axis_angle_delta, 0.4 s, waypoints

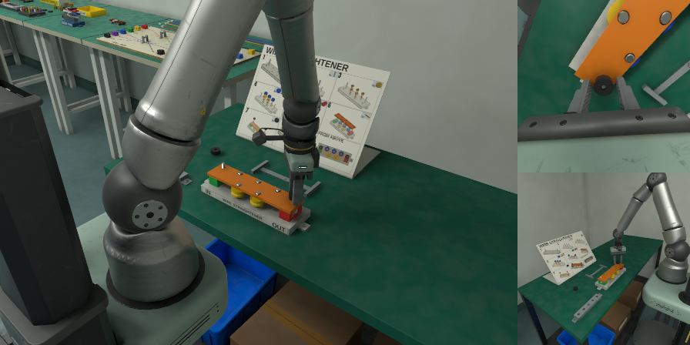R 415 -30 73, -1 0 -100, 72 69 0, 38. Base. Camera -244 -451 627, 66 53 -54, 63 -77 1

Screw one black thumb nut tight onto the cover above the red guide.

position: 0.0 0.0 0.0; rotation: 0.04 -0.11 -0.99 0.3; gripper: 0.0
base: 0.0 -0.1 0.0
